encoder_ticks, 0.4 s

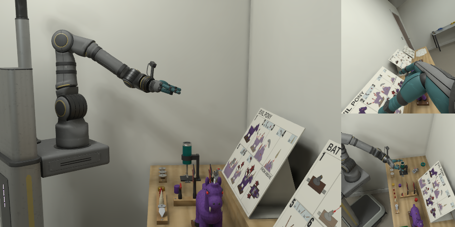R joints 76 -15 32 137 71 -34 33, 312 -368 424, 71 -65 -27, -68 -73 -2, 61, tips 13 -11 103, 13 89 104, 5 37 62. Torso joints 577. Base. Camera -551 -1347 540, 64 76 -15, 76 -64 0
2913,1872,2413,3607,2853,1659,2421,61,13,-11,103,13,89,104,5,37,62,577,0,0,2048

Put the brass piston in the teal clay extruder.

2893,1960,2468,3626,2914,1518,2421,47,13,1,104,13,77,105,5,37,63,577,0,0,2048
